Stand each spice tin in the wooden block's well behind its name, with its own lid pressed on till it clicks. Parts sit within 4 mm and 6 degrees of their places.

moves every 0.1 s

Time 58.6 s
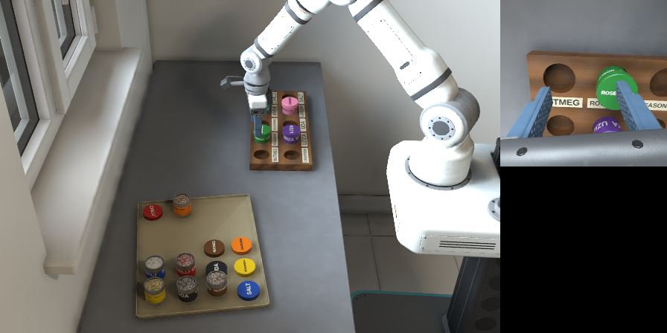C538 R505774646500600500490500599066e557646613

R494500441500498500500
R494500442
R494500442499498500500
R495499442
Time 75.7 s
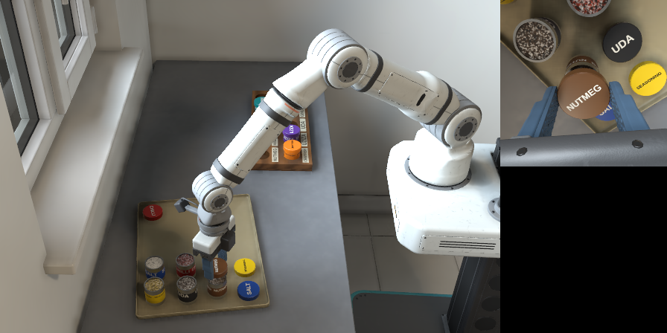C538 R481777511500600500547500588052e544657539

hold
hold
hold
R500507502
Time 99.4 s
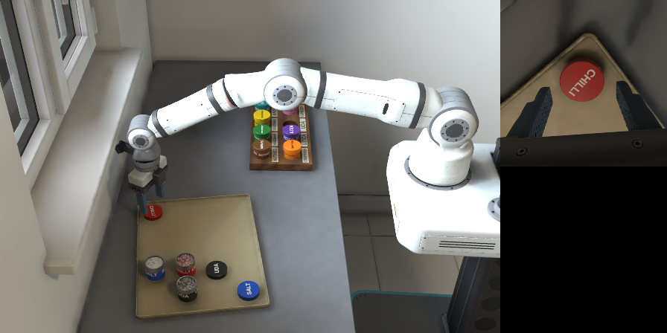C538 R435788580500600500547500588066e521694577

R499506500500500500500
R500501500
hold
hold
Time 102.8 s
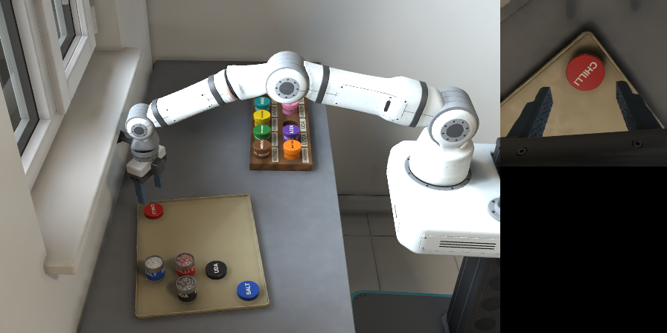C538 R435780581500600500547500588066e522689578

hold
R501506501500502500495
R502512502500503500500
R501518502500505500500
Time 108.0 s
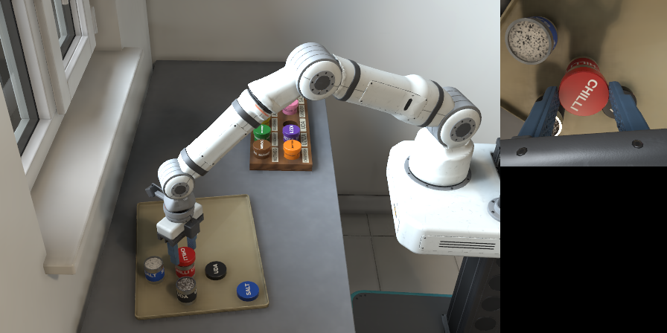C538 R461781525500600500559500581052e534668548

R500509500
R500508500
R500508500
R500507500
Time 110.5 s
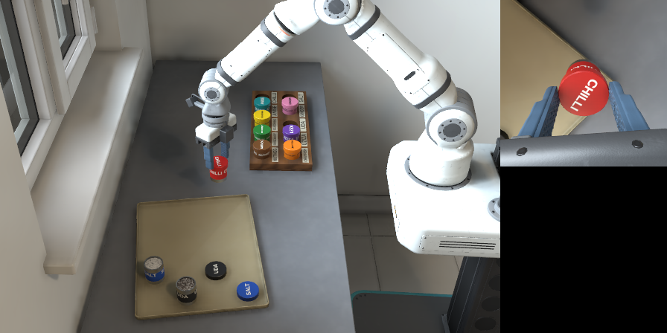C538 R480764598500600500563500578052e548644585

R515499556
R515499556
R515500557501501500500
R514500557
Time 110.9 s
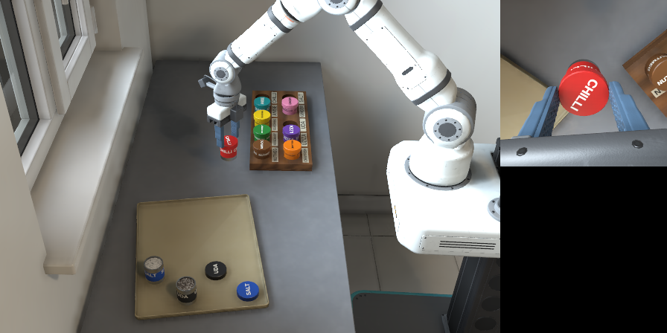C538 R486764622500600500564500577052e551644597

R514500557500502500500
R515499557
R515499557
R515499556501501499500
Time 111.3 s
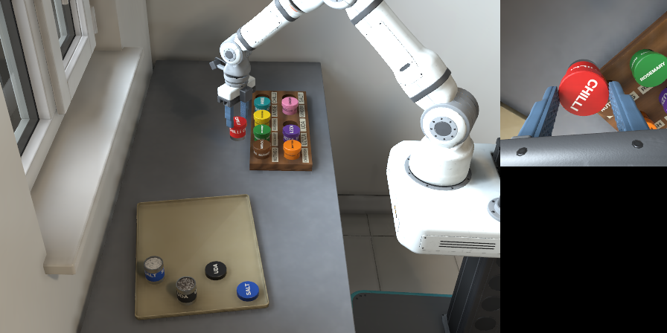C538 R492764646499600499565501576052e555646609

R514500556
R514500557500501500500
R515500557500502500500
R515500557
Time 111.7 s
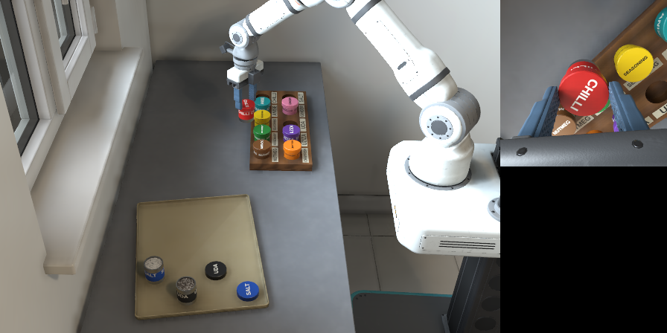C538 R499764670500600499567500574052e557651622

R514500556501501500500
R514500557
R515500557501501500500
R515500557500502500500
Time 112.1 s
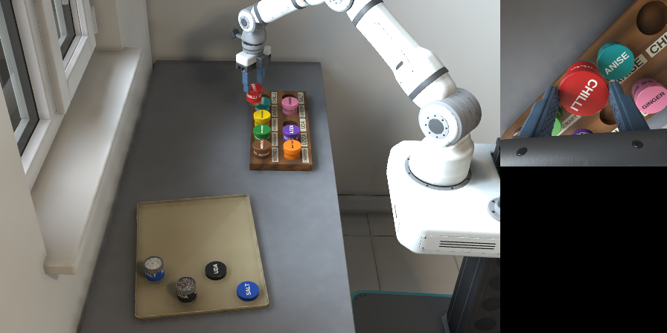C538 R505764694500600500568500573052e560659634

R515500557
R514502556
R513509550501501500500
R510516540501502500500
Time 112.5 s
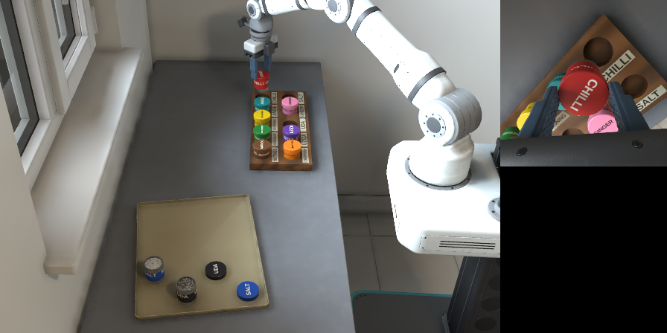C538 R510766714500600499569500573052e563673646

R506519525
R503517512
R501511504
R501505501
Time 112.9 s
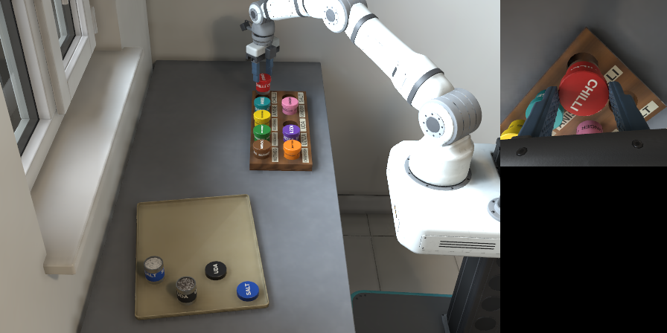C538 R511773721500600500570500572052e563682651

hold
R500500500
hold
hold
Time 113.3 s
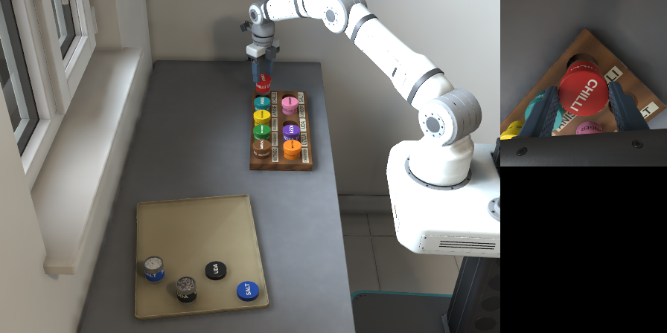C538 R512773721500600500570500572052e563682651

hold
R500505500
R499512500
R499514500
R499512500
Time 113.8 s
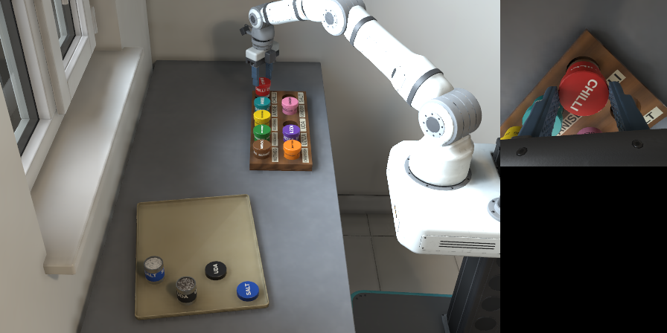C538 R511777721500600500570500572052e563684651

R500512500
R500512500
R500510500
R500508500
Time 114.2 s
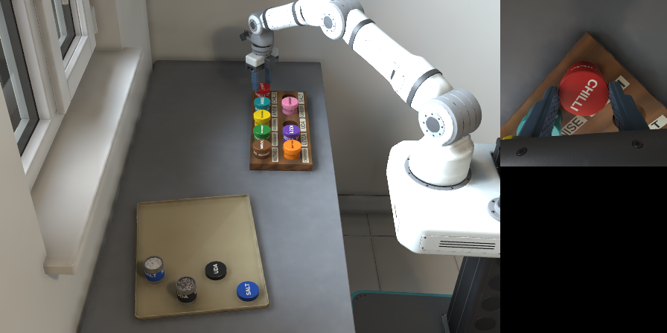C538 R511782721500600500570500572052e562687652

R501505500
hold
hold
R500501500500501500515
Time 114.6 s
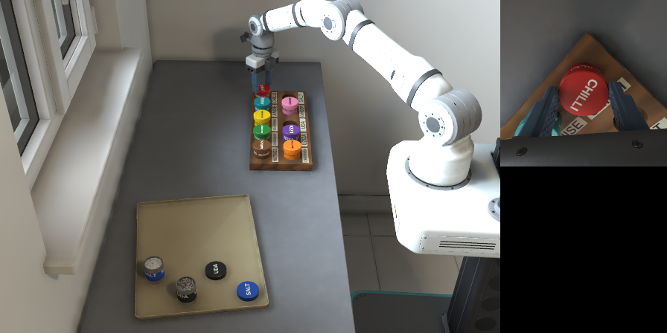C538 R511783721500600500570500572052e562688652

R500500500
hold
hold
hold
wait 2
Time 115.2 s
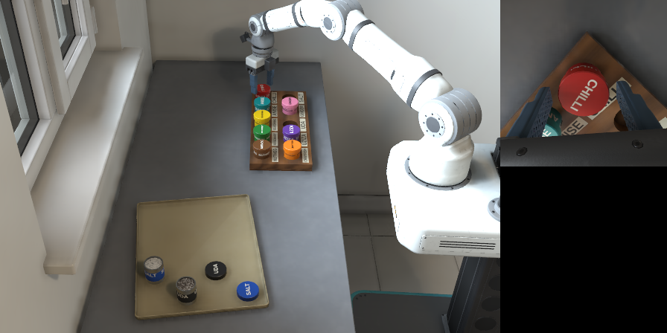C538 R511783721500600500570500571067e562688652

R500489498
R500479494
R497476479500499500500
R494482462
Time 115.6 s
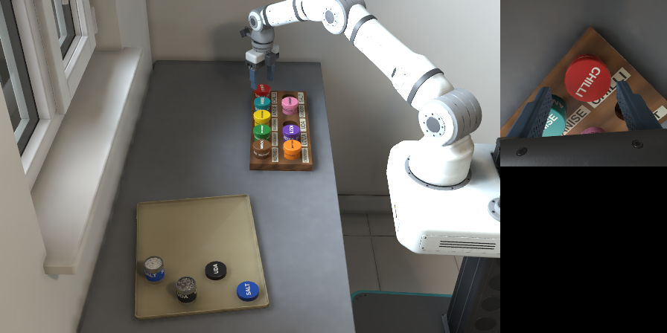C538 R511777717500600500570500571067e562681649

R491490449
R491496444500499500500
R491499442
R491499441499498500500
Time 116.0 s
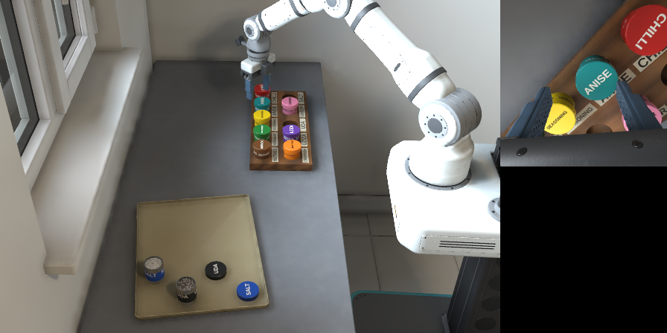C538 R507774695500600501569500572067e560664638

R491499441
R491500442
R491500442500499500500
R491499442500498500500
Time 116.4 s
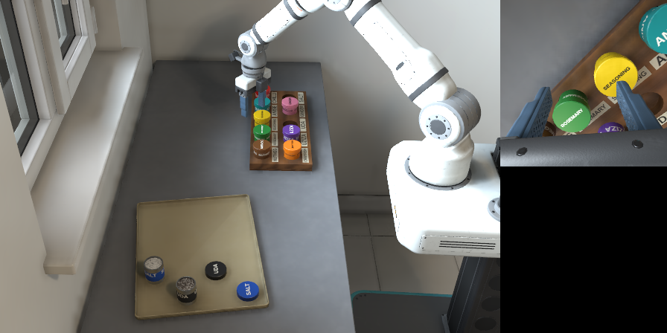C538 R503774670500600501568500573067e557654626

R491499442
R491500442499499500500
R491500442499499500500
R491499442
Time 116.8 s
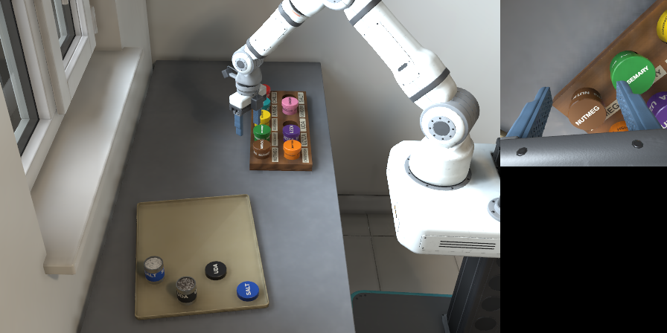C538 R499774646500600500566500575067e554648613

R491499442500498500500
R490500442
R491500442
R491500443499499500500
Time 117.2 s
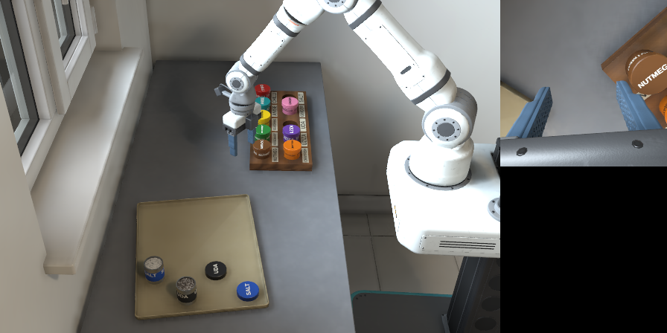C538 R495774624500600501565499576067e551645600

R491499443499498500500
R491500442
R491500442
R491500442500499500500
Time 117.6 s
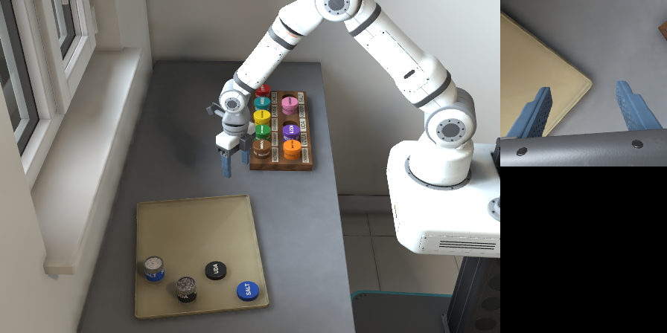C538 R491774597500600500564500577067e549643587

R491499442499498500500
R491500442
R491500443499499500500
R490500442500499500500
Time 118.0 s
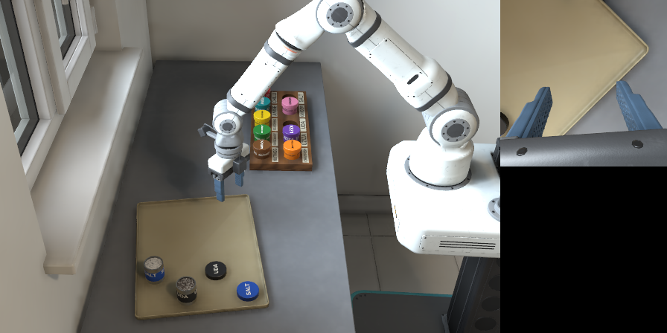C538 R488774576500600500563500578067e547644573

R490500442
R491502442500499500500
R491505443499498500500
R491509444
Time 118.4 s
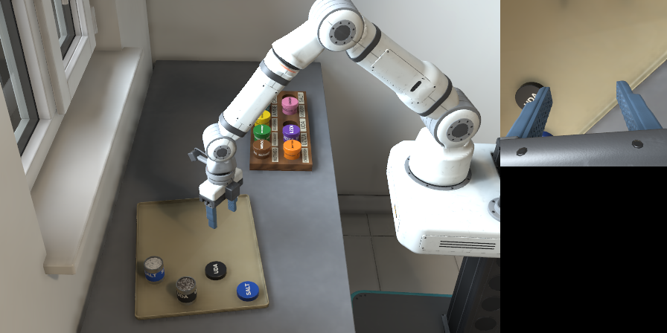C538 R483775548500600500561499579067e545648560

R491517447499499501500
R492524452500499501500
R495528466500499500500
R497527481
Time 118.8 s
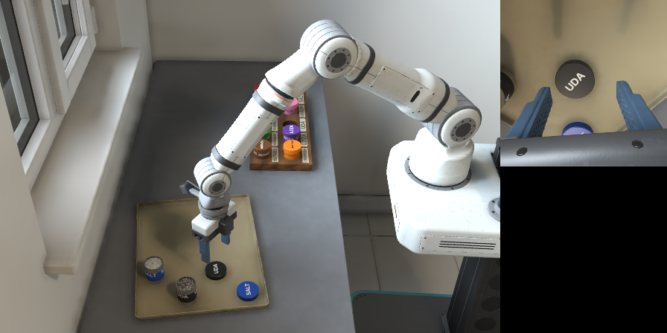C538 R480784529500600501560499580067e540657548

R499521492499499500500
R500513497
R500506499
hold
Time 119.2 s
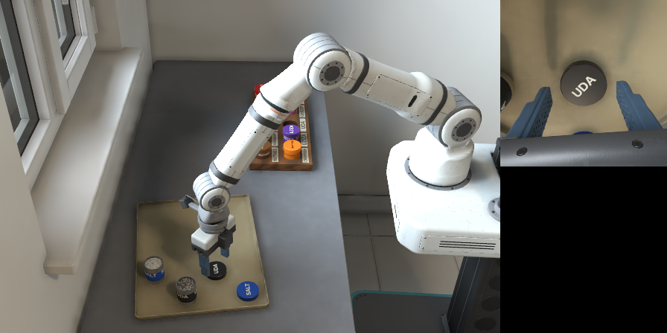C538 R480791527500600500559500581067e538662546

hold
hold
hold
R500507501
R500513501
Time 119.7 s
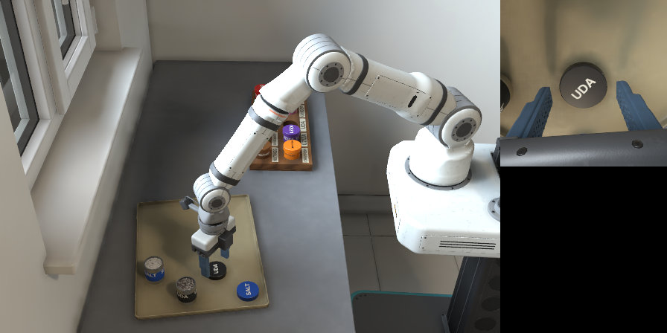C538 R480792527500600500559500581067e537663546

R500514501
R500510500500500500460
R500506500500500500460
R500503500500500500460
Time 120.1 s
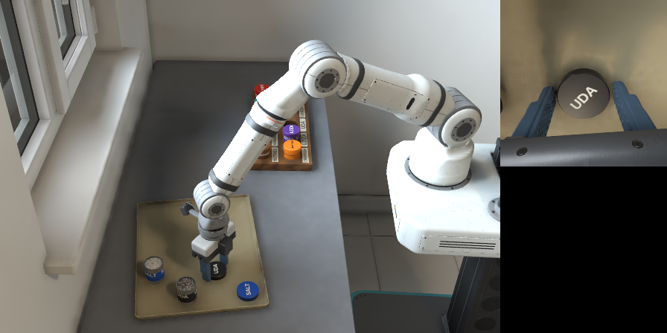C538 R479796527500600500559500581055e536666546

R500501500500500500460
R501500500500500500490
R500500500500500500490
R500500500500500500490
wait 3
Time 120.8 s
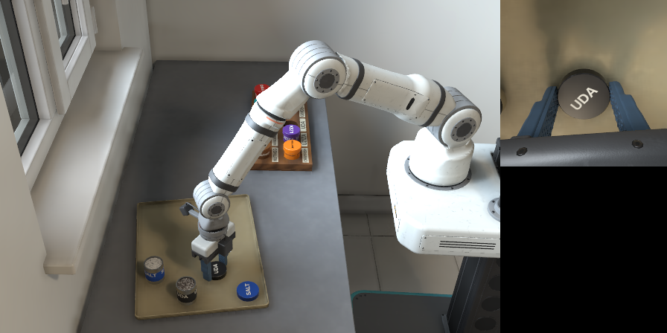C538 R479796527500600500559500581052e535666546

R500488499
R497474496
R490461488
R483459479
